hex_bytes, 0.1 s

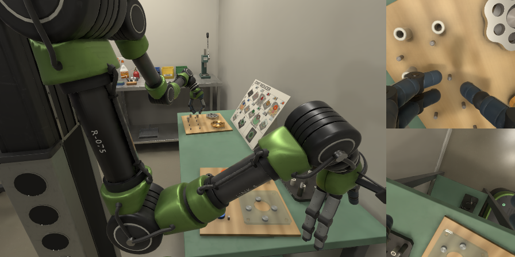R 279 343 308, 17 98 0, -84 15 -51, 126, tips 0 -75 146, 12 74 147, -12 74 147. L 13 439 1255, 0 100 -1, 93 -1 -36, 20, tips 0 19 146, 12 -18 146, -12 -18 146. Base. Camera 515, -1 41 91, 100 3 0

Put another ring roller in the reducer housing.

800800800800800800000800800800800800800800800800878759800800800800D6D800800800800800800800800800800800800
